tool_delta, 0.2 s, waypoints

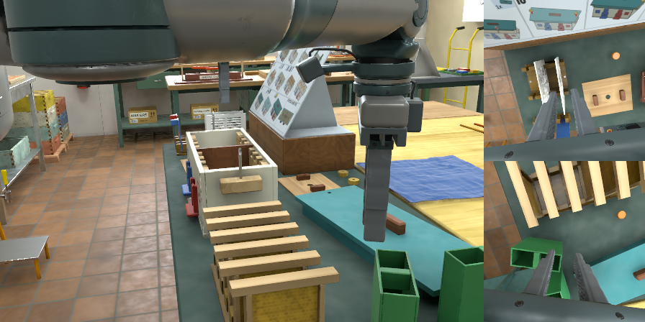R 159 246 527, 0 100 0, 22 0 98, 35. L -60 220 1404, -1 100 1, 19 1 -98, 25. Base. Camera 393, -1 29 96, 100 3 0

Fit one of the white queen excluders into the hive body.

R500500500 L502490518501500500500 B500500500
